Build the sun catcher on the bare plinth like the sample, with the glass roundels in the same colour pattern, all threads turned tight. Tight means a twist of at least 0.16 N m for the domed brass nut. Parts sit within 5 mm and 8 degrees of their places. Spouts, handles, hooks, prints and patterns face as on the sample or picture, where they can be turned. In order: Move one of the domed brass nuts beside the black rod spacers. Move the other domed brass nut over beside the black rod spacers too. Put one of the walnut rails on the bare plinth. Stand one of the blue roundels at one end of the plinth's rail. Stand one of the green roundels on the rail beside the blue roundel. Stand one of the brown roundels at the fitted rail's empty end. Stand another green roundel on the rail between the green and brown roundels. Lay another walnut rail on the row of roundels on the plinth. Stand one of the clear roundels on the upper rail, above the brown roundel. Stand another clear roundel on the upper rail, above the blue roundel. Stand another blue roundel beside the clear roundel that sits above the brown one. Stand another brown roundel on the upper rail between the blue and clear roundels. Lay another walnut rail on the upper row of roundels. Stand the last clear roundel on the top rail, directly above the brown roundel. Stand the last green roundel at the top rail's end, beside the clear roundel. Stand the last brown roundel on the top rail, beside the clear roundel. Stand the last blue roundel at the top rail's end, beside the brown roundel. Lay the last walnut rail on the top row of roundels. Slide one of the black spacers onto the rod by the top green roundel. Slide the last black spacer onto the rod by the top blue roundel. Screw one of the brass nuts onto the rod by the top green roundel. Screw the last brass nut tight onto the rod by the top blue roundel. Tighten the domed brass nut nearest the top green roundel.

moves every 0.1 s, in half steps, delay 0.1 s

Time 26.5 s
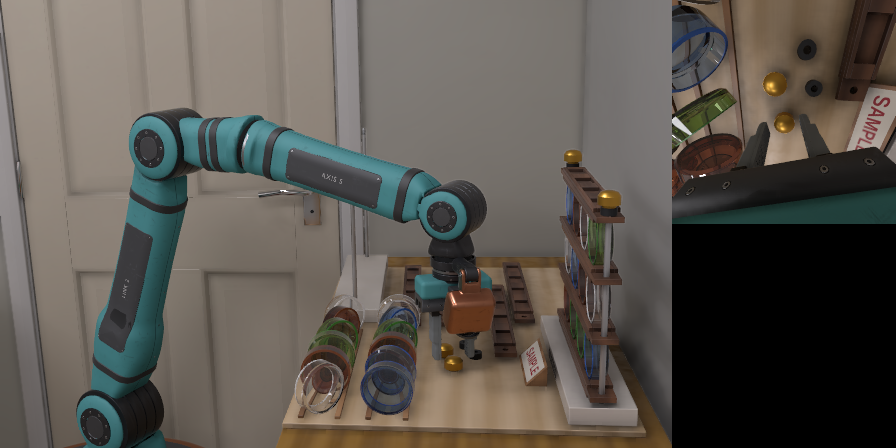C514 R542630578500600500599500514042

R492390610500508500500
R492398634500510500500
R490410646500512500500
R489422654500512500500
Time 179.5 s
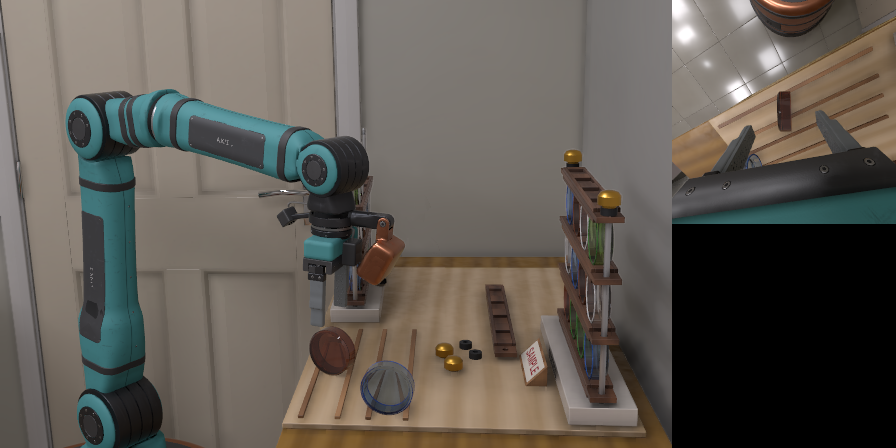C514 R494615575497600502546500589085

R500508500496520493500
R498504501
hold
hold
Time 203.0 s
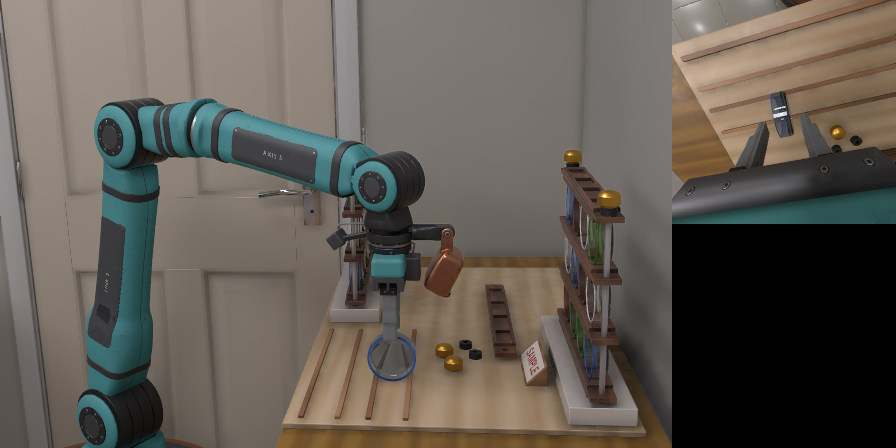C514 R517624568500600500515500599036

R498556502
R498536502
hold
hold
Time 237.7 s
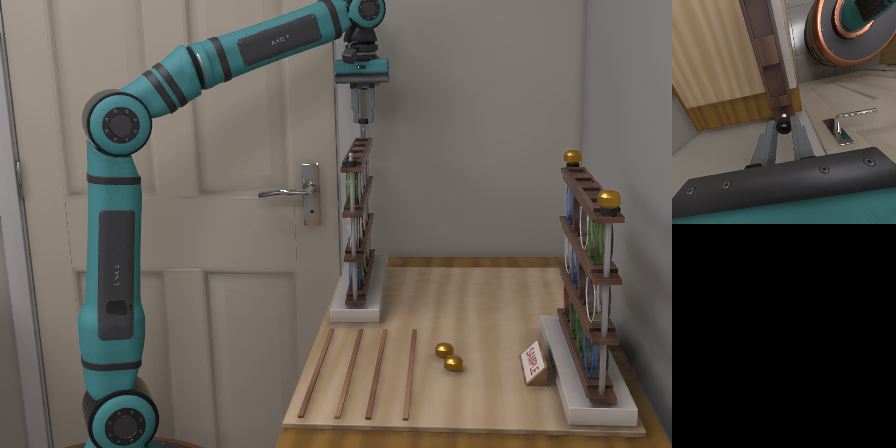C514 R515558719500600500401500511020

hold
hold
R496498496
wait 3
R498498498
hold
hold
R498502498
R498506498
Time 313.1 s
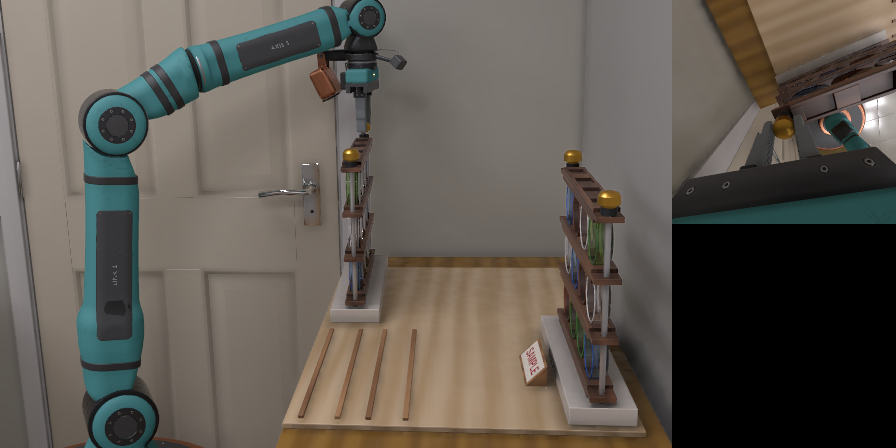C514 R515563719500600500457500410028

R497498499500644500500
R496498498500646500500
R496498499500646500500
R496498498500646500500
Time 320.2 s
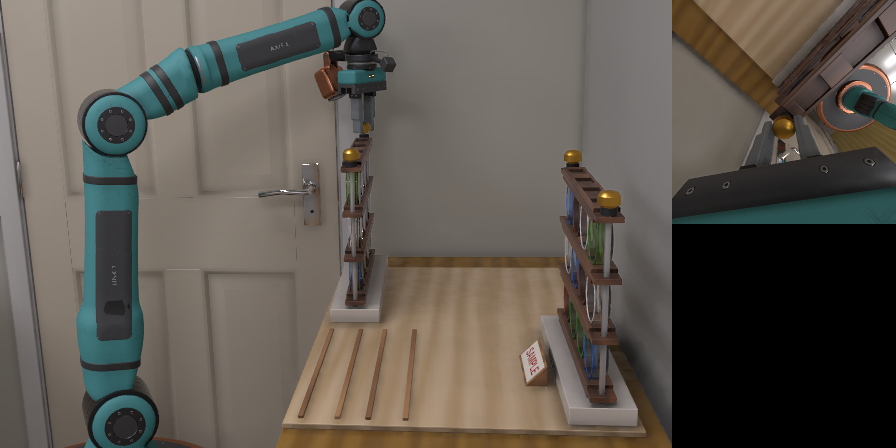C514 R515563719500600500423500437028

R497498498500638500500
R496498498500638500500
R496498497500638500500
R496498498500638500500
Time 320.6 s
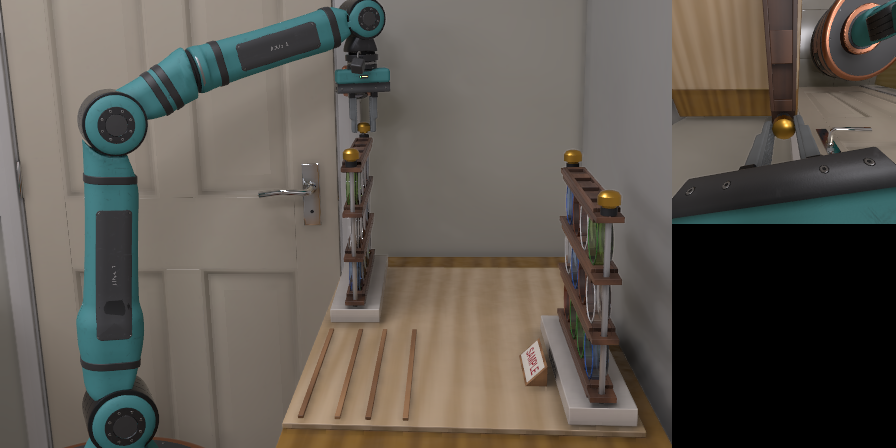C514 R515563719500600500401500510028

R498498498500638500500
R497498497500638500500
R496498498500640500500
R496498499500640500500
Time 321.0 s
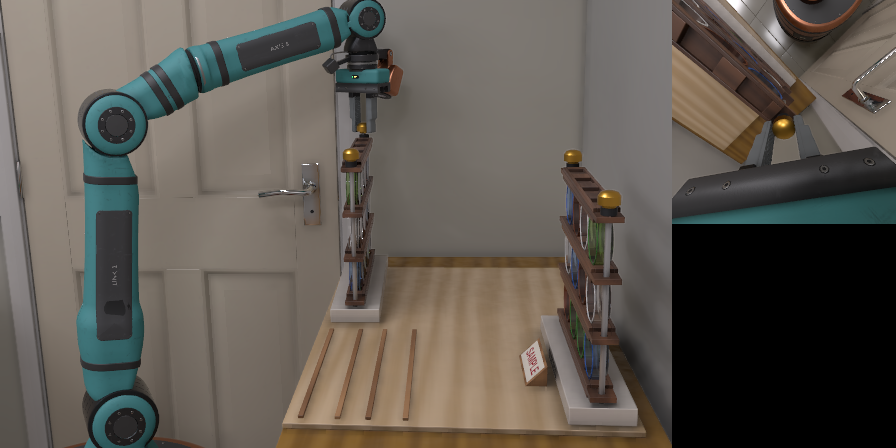C514 R515563719500600500436500577028

R497498498500638500500
R496498498500638500500
R496498499500638500500
R496498498500638500500
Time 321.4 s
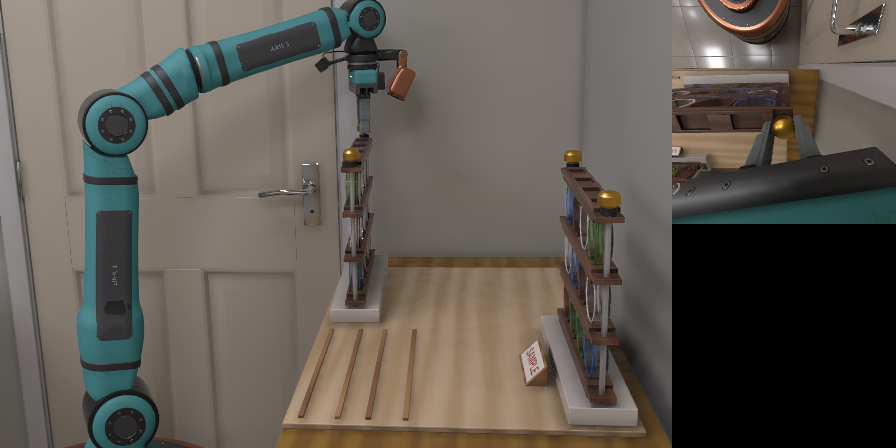C514 R515563719500600500509500600028

R496498499500638500500
R496498500500638500500
R497498499500640500500
R496498499500640500500
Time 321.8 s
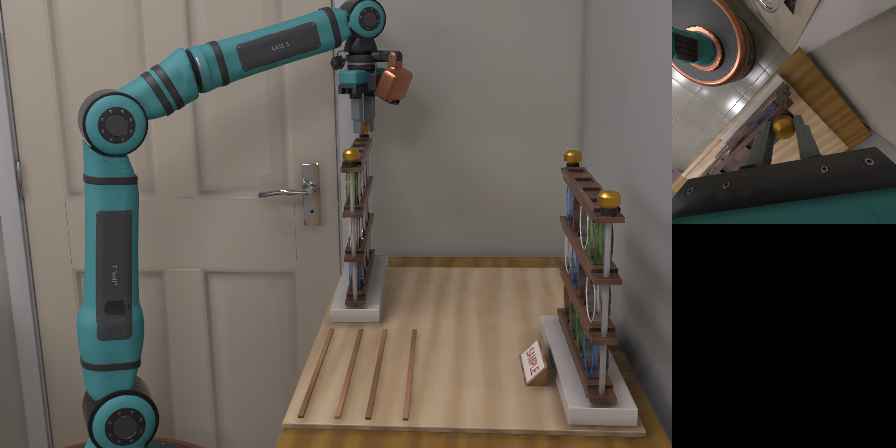C514 R515563719500600500577500564028

R496498499500638500500
R496498498500638500500
R496498499500638500500
R498498500500638500500
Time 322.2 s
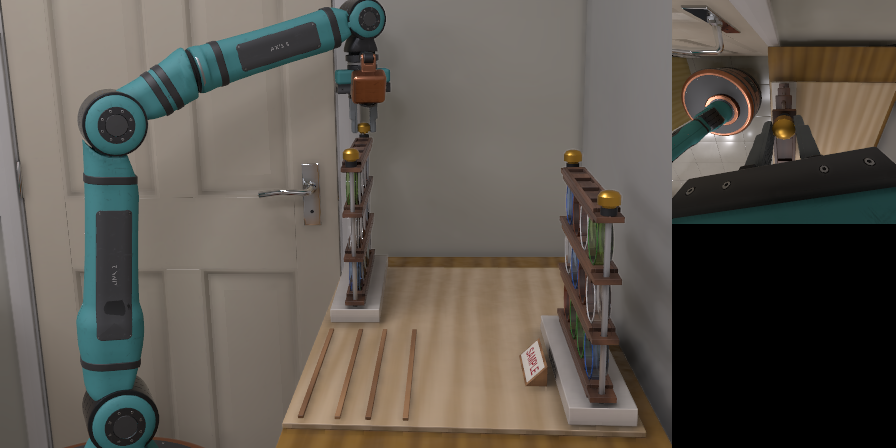C514 R515563719500600500600500491028

R498498498500632500500
R497498499500596500500
hold
hold
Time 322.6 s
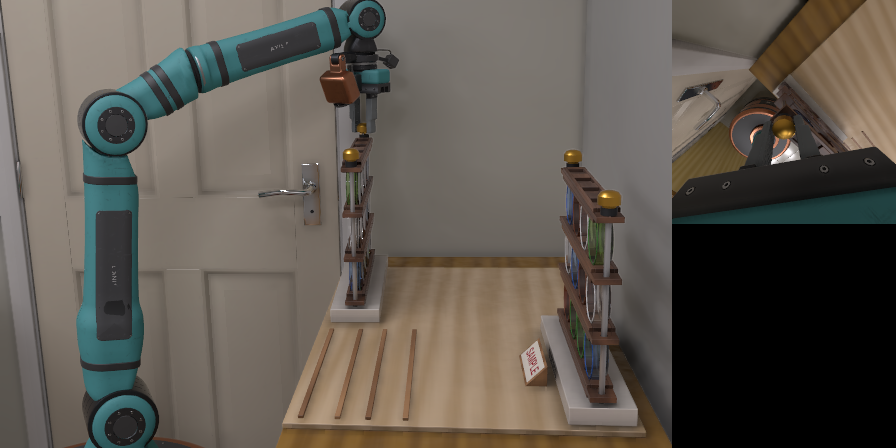C514 R514563719500600500572500431028

hold
hold
hold
R497498500500458500510
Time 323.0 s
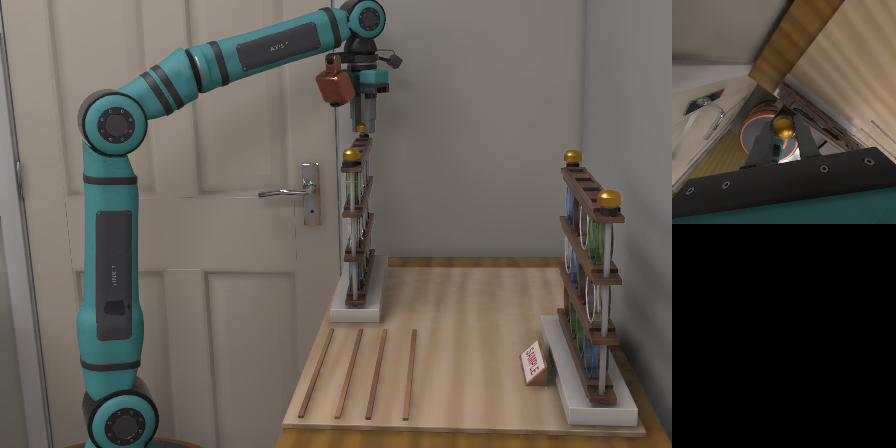C514 R514563719500600500569500428028

R497498500500414500509
R497498500500378500500
R496496498500366500500
R496496497500362500500
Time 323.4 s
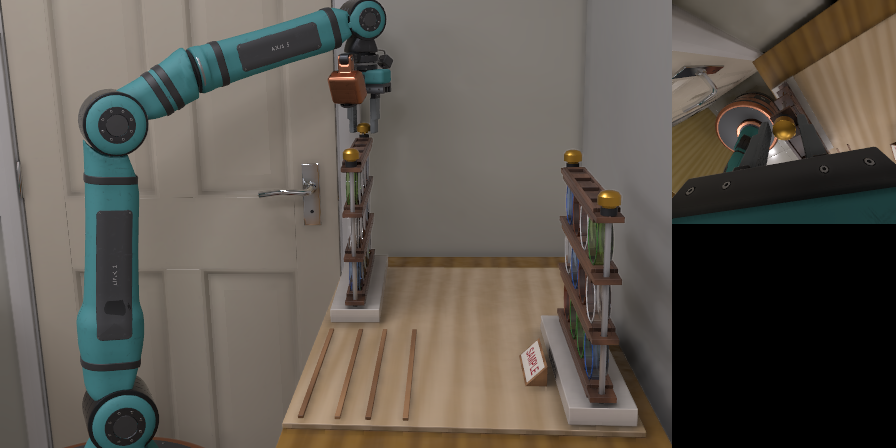C514 R515564719499600500597501475037

R497496497500362498500
R498498498500360498500
R496496499500362498500
R496496499500362500500
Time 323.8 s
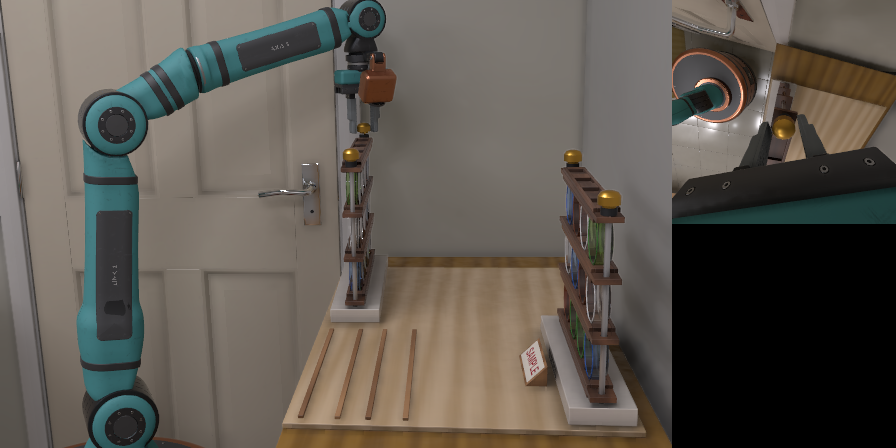C514 R515563719500600500586500551037

R497496498500362500500
R497498497500362500500
R496498498500362500500
R497498499500362500500
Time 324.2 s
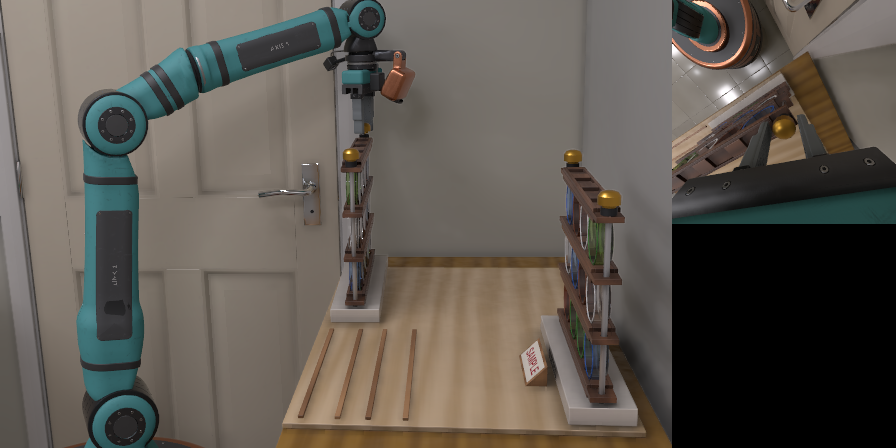C514 R515563719500600499525501597037

R498496499500362500500
R498496498502360500500
R496496497502360500500
R496498499502362501500
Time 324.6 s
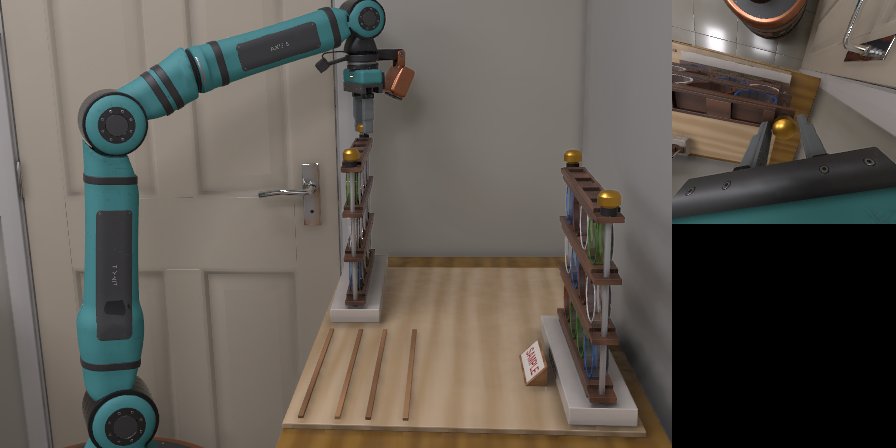C514 R515563719500600500449500586037

R497498498500362500500
R497498500500362500500
R497496500500362500500
R497496499500362500500
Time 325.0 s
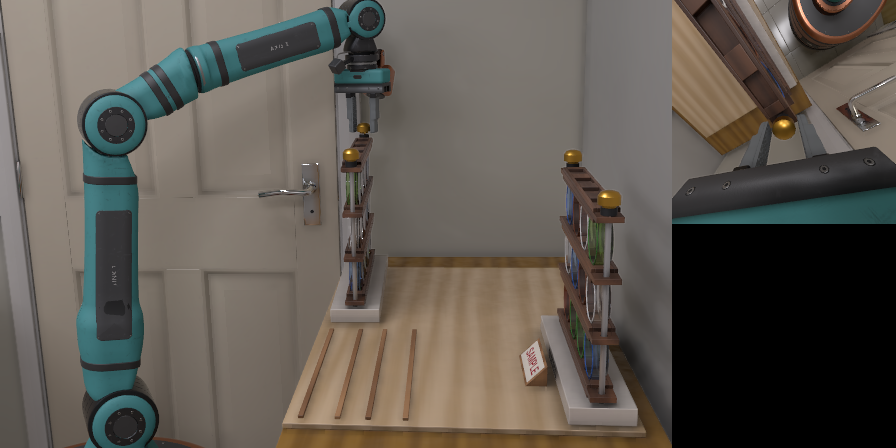C514 R514563719500600500403500526037

R498496499500362500500
R498498498500362500500
R498498498500362500500
R496498499500362500500
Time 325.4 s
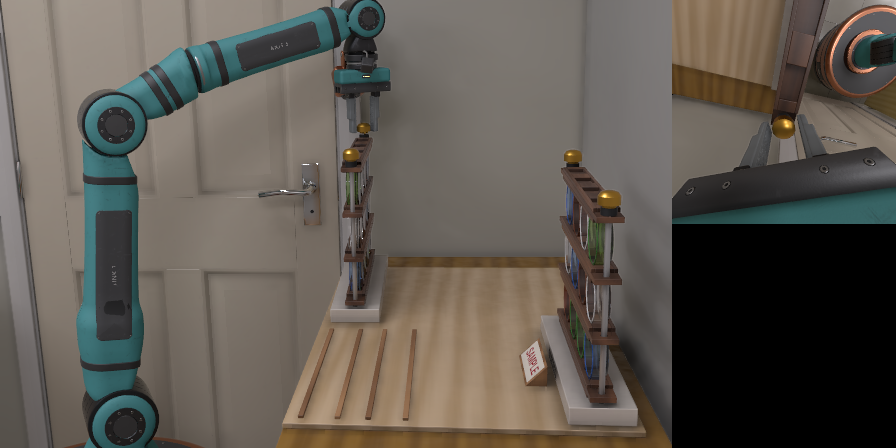C514 R515563719500600500413500450037

R497496498500362500500
R496496499500362500500
R497496500500368500500
R497498499500404500500
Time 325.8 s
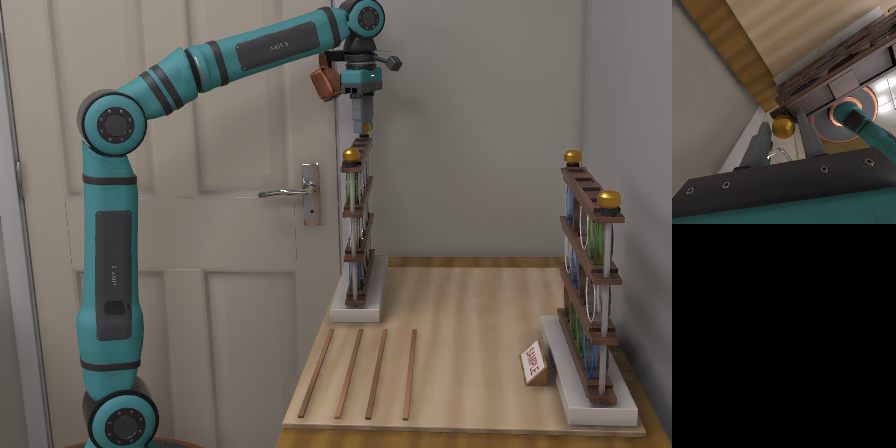C514 R514563719500600500473500404037

hold
hold
R498498498500496500500
hold
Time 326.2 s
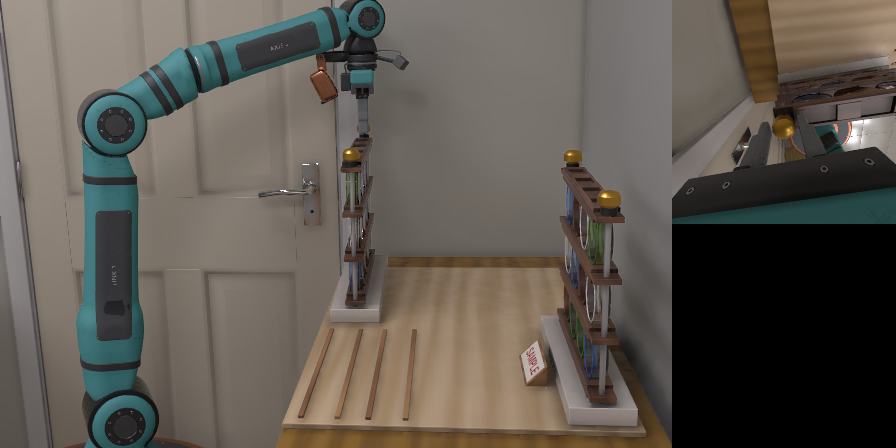C514 R515563719500600500496500400037

hold
hold
R496496498500544500478
R496496498500586500500
R496496498500622500500
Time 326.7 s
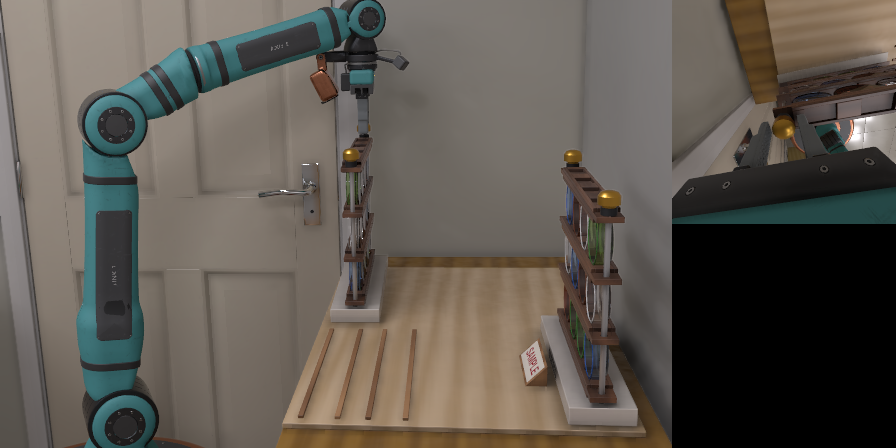C514 R515563719500600500478500402029

R498498498500634500500
R497498499500638500500
R496498498500640500500
R496498499500640500500
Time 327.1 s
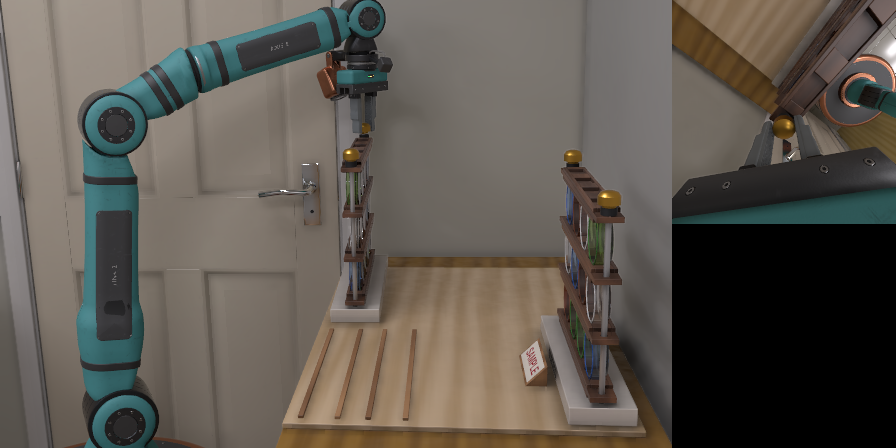C514 R515563719500600500417500445029

R497498498500638500500
R496498498500638500500
R496498497500638500500
R496498498500638500500
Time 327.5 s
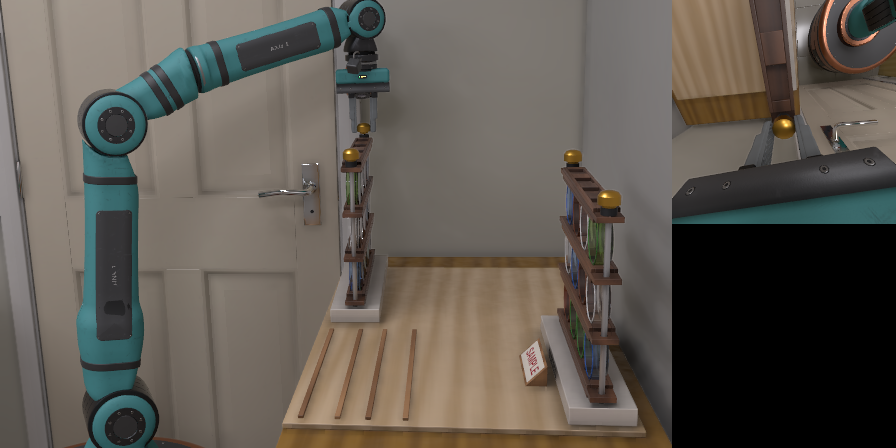C514 R515563719500600500402500520029

R498498498500638500500
R497498499500638500500
R496498498500638500500
R496498499500640500500
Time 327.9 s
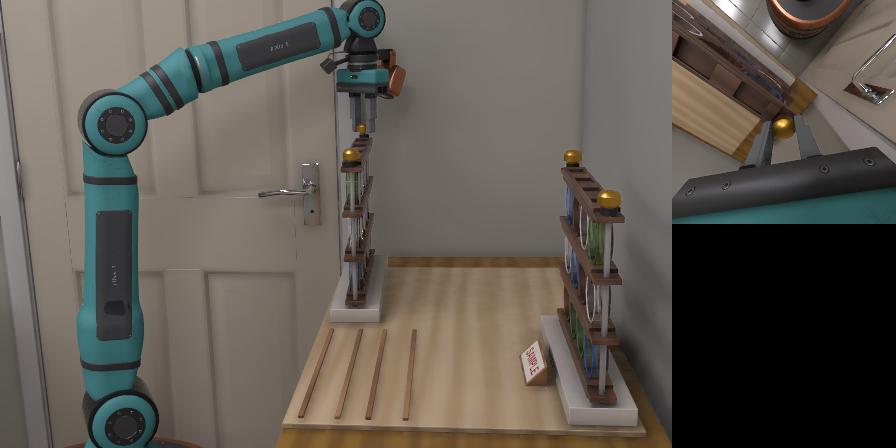C514 R515563719500600500444500583029

R497498498500640500500
R496498498500640500500
R496498499500638500500
R496498498500638500500
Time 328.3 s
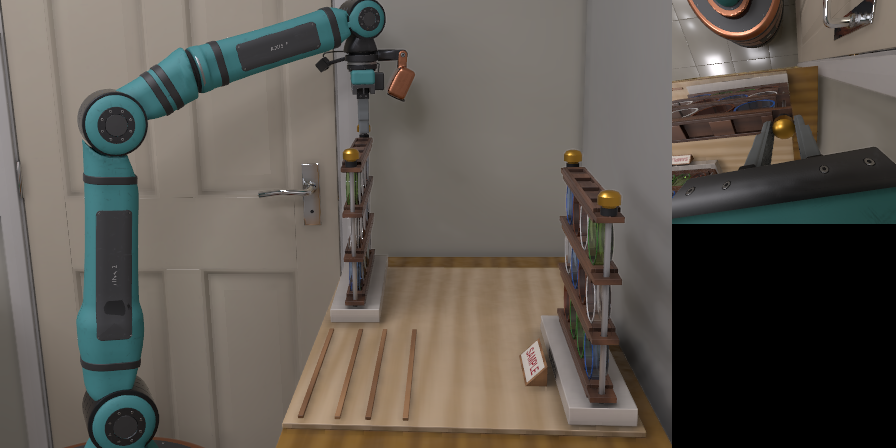C514 R515563719500600500520500598029

R496498499500638500500
R497498499500638500500
R496498498500638500500
R496498499500638500500
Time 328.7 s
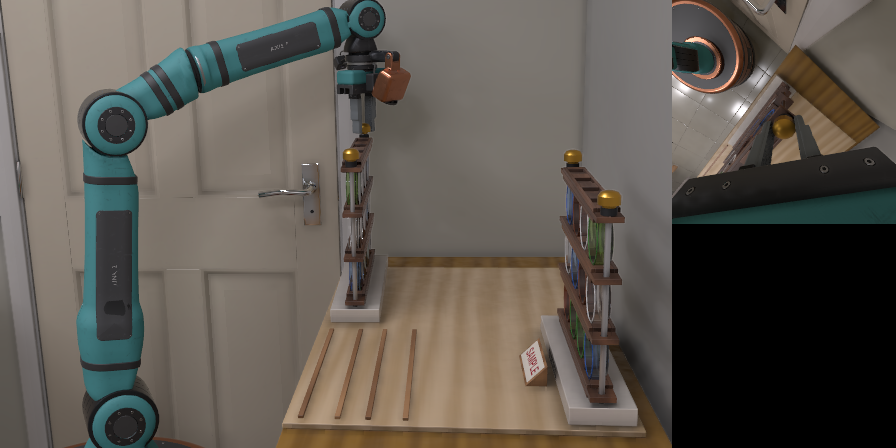C514 R515563719500600500583500556029

R497498498500638500500
R496498498500638500500
R496498499500638500500
R496498498500640500500
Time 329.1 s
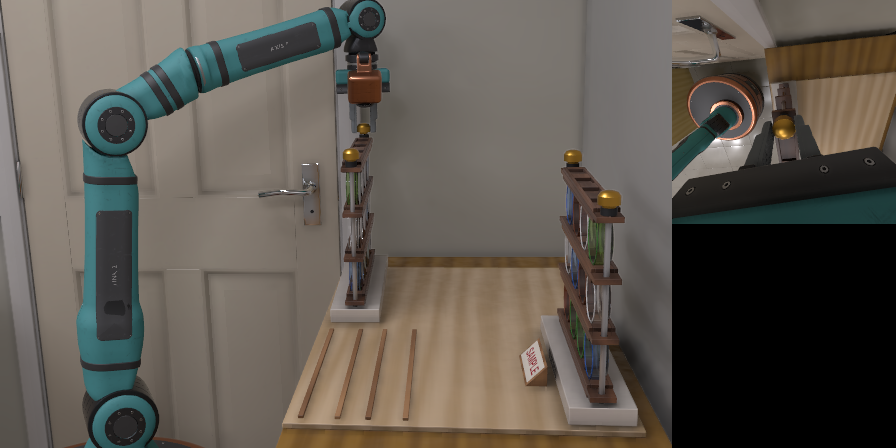C514 R515563719500600500598500481029

R498498498500632500500
R497498499500596500500
hold
hold
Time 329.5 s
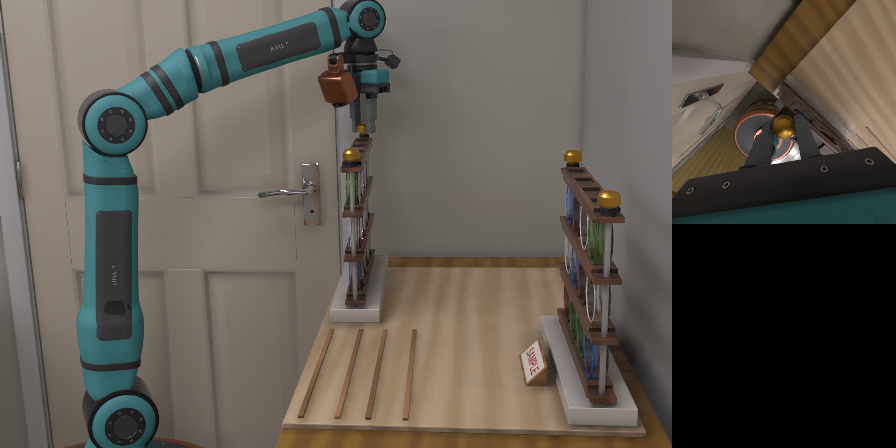C514 R515564719500600500571500429029

hold
R496498499500502500500
hold
hold
hold
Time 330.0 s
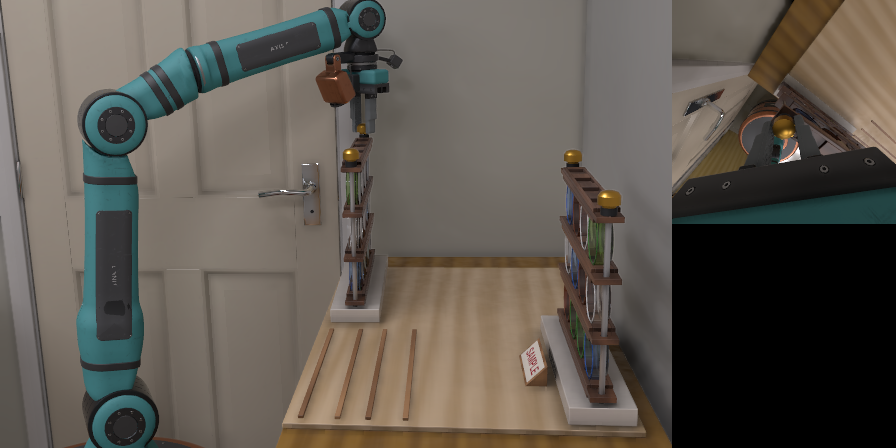C514 R515564719500600500569500428029

R496498499500456500510
R496498499500412500508
R499498499500376500500
R499498498500366500500
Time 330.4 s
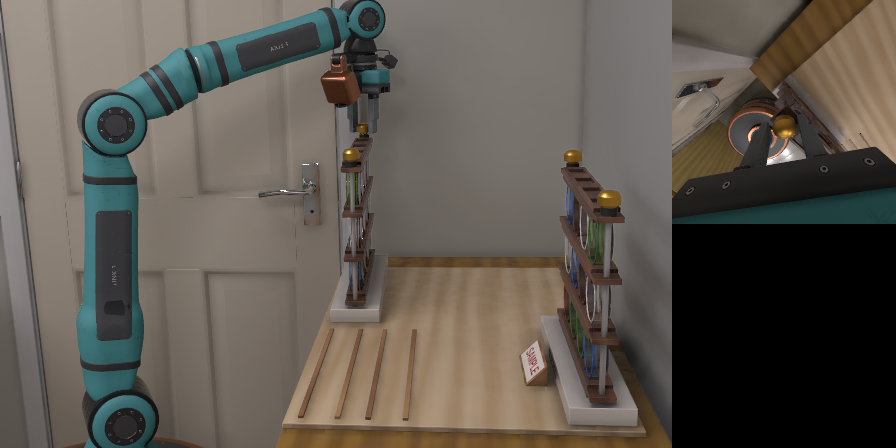C514 R514564719500600500591500458037

R497496499500364500500
R496496499500362500500
R496496498500362500500
R496498497500362498500
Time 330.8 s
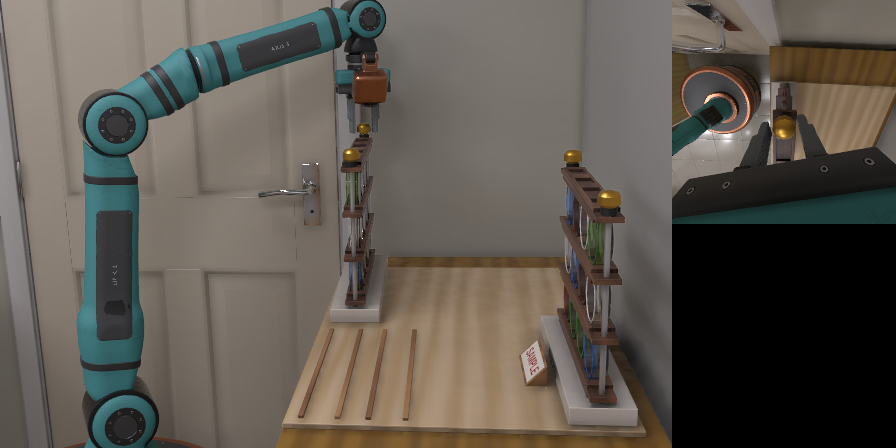C514 R514563719499600500594501533037

R498498499501362498500
R497498498501362498500
R499496499500360500500
R498498497500360500500
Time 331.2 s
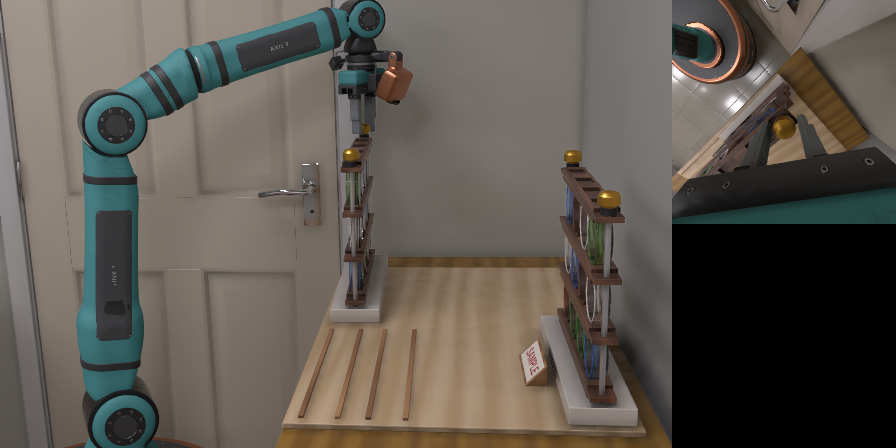C514 R515564719500600500544500590037

R497498499500362500500
R496498499500362500500
R496496498500362500500
R496496497500362500500
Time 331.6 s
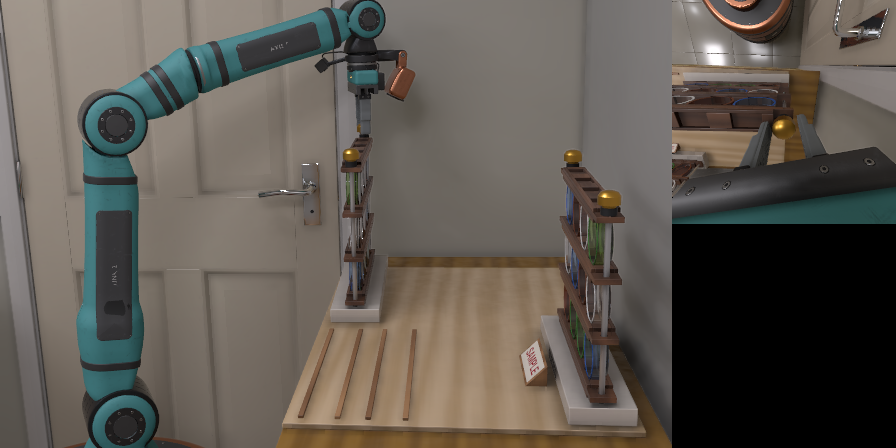C514 R514564719500600499467501594037

R498496499502362501500
R498498499502362501500
R499498499501362501500
R496498498500362500500
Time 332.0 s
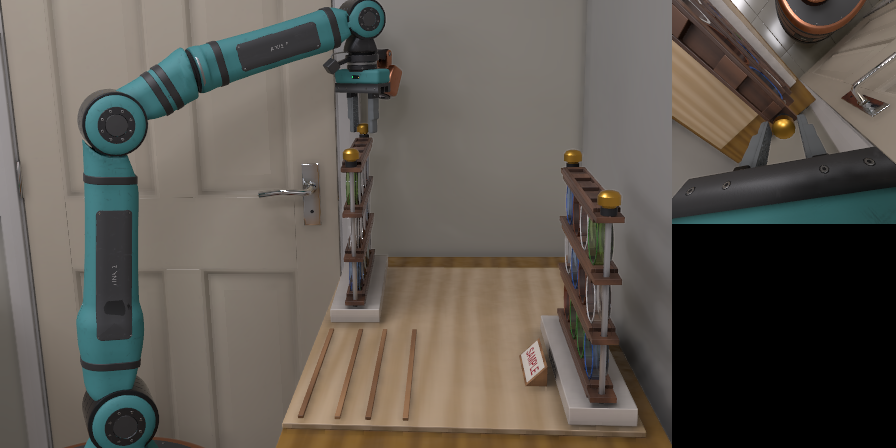C514 R515564719500600500410500544037

R496498497500362500500
R496496499500362500500
R498498498500362500500
R498498500500360500500
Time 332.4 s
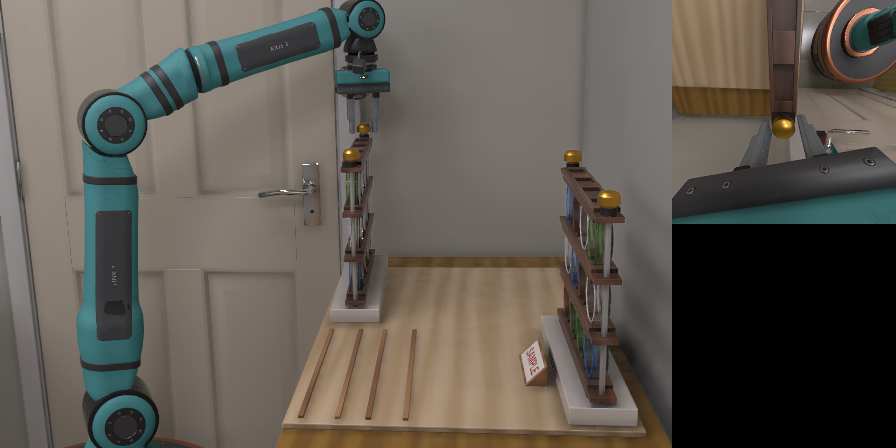C514 R514564719500600500405500468037

R498498499500360500500
R497496498500362500500
R497496497500362500500
R496496498500370500500
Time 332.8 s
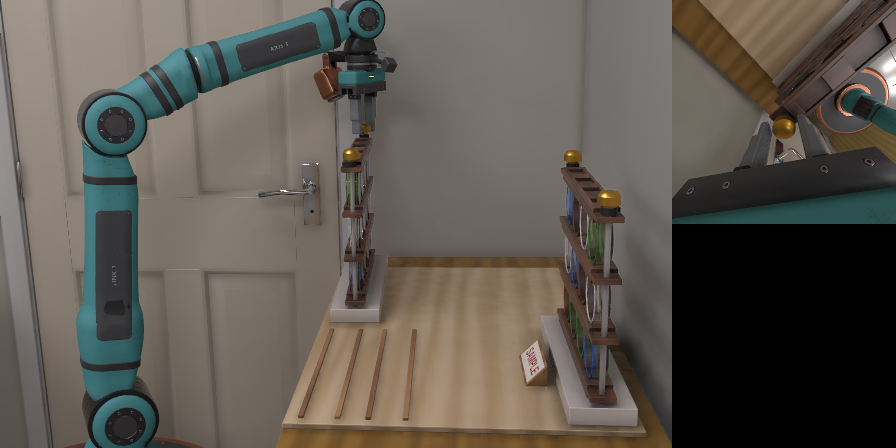C514 R515563719500600500456500410037

R497498499500404500500
hold
hold
hold
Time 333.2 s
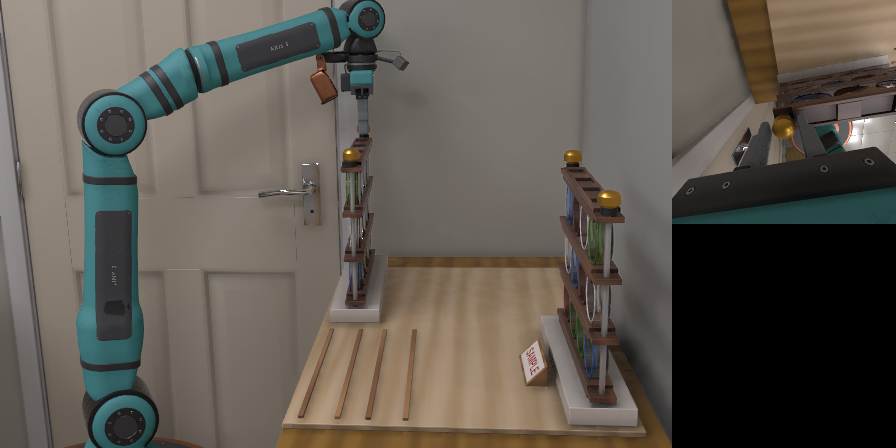C514 R515564719500600500496500400037

hold
R496496498500500500500
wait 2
R498498498500544500478
R498498498500588500500
R498498498500624500500
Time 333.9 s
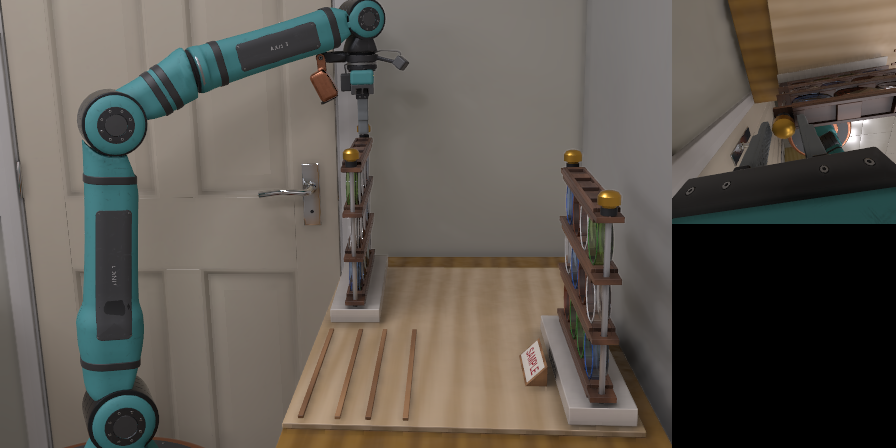C514 R514563719500600500486500401029

R498498498500634500500
R497498499500638500500
R499498498500638500500
R497498497500638500500
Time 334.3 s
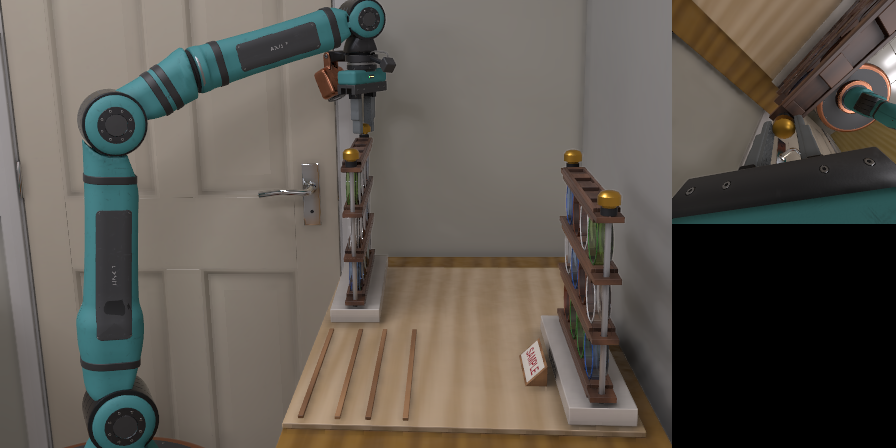C514 R514563719500600500422500437029

R497498498500638500500
R497498497500638500500
R496498497500638500500
R496498498500638500500
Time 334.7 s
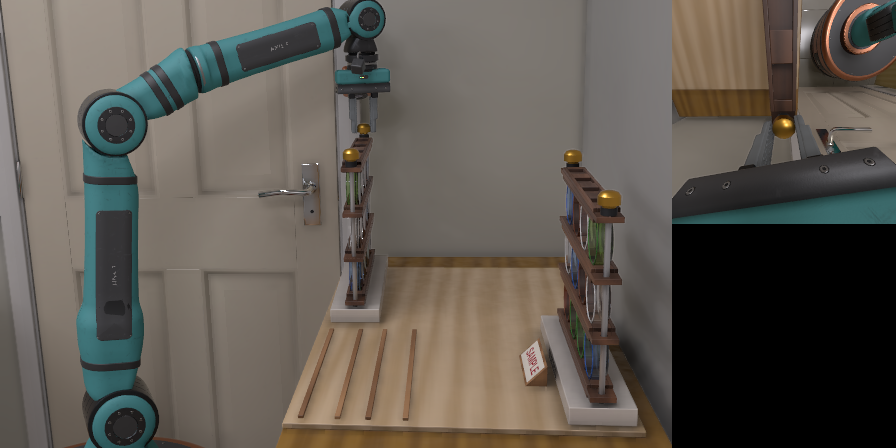C514 R515564719500600500400500510029

R498498498500640500500
R497498497500640500500
R496498498500638500500
R496498499500638500500
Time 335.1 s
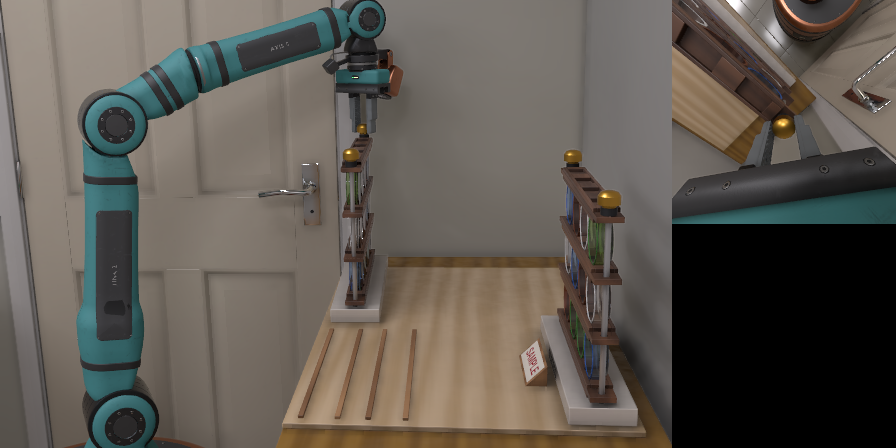C514 R515564719500600500437500577029

R497498498500638500500
R496498498500638500500
R496498497500638500500
R496498498500638500500
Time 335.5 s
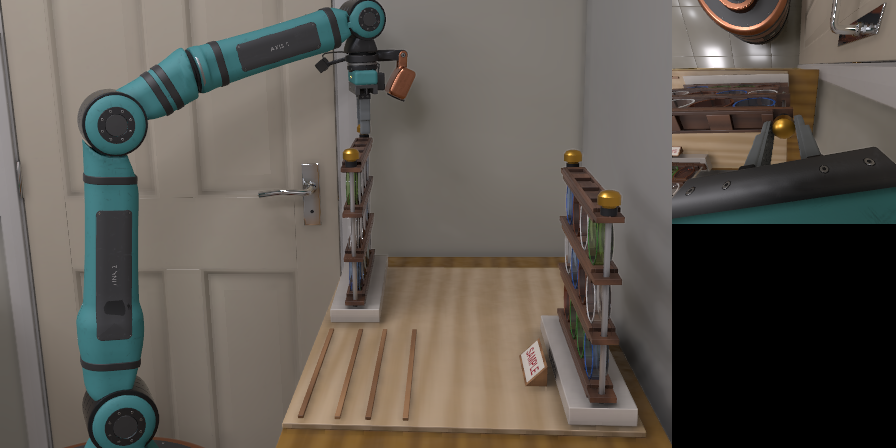C514 R515564719500600500509500600029

R496498499500640500500
R496498500500640500500
R496498498500638500500
R496498499500638500500
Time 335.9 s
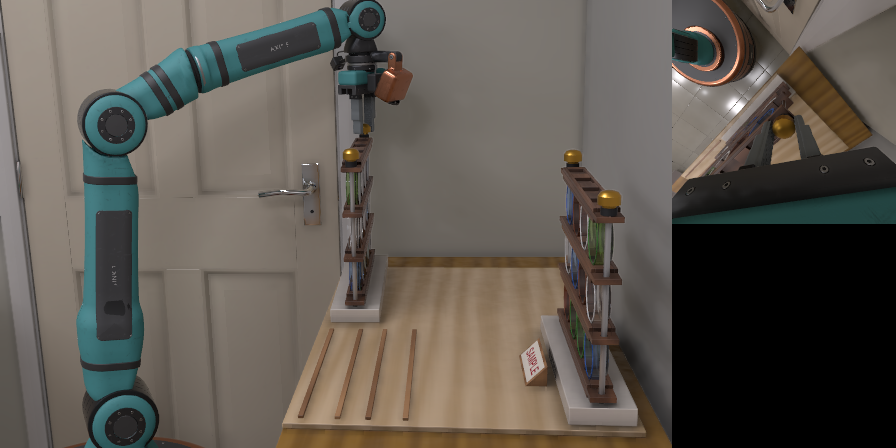C514 R515564719500600500577500564029

R496498499500638500500
R496498498500638500500
R496498499500638500500
R496498500500638500500
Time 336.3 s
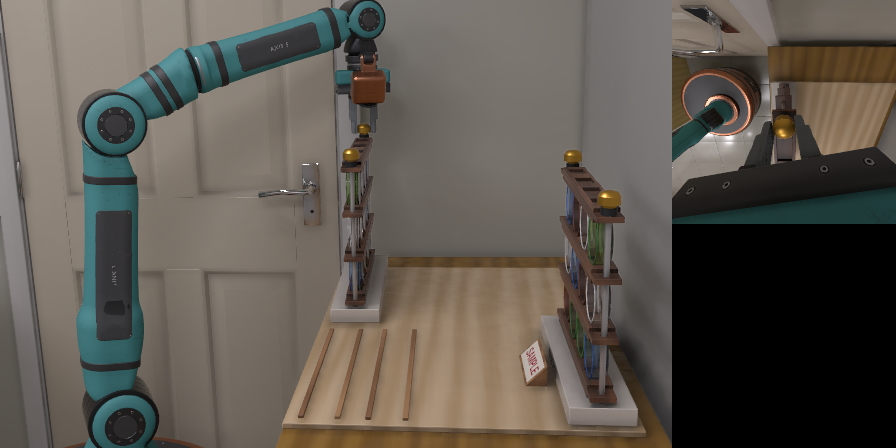C514 R515564719500600500600500491029

R498498498500632500500
R497498499500596500500
R497498499500554500500
hold
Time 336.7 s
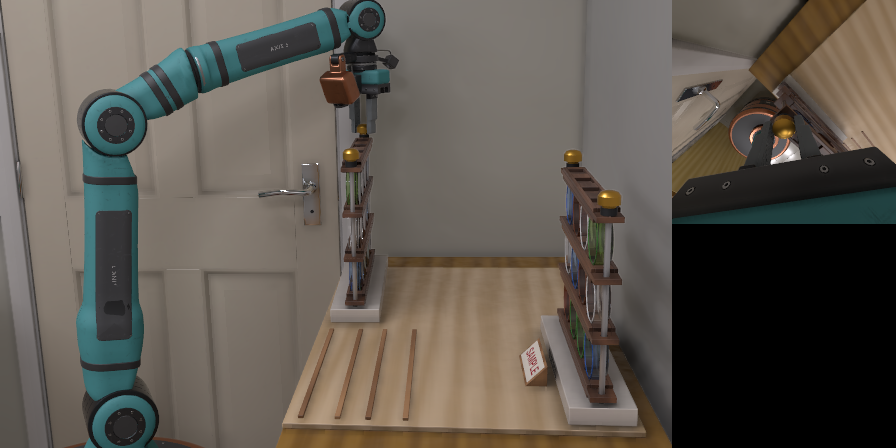C514 R514564719500600500572500431029

hold
hold
hold
R497498500500456500510
